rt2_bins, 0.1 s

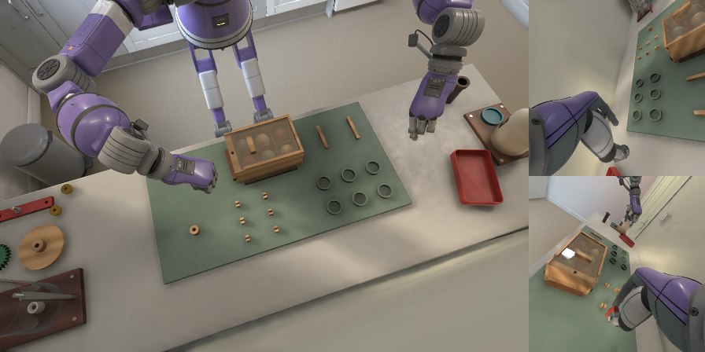R 583 -175 147, 6 -2 -100, 27 96 0, 3, tips 15 34 124, 17 59 125, 7 44 63, -10 42 56. L 617 362 177, 24 20 -95, -64 76 0, 25, tips 16 -19 124, 15 -74 125, 6 -43 74, -10 -40 66. Base. Camera 888 -88 825, -38 8 -92, 30 95 -4

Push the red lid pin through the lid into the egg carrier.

0 114 140 129 127 129 137 255 128 128 128 128 128 128 128 128 128 128 128 128 128 128 128 128 128 128 189 128 128 128 128 128 128 128 128 128 128 128 128 128 128 128
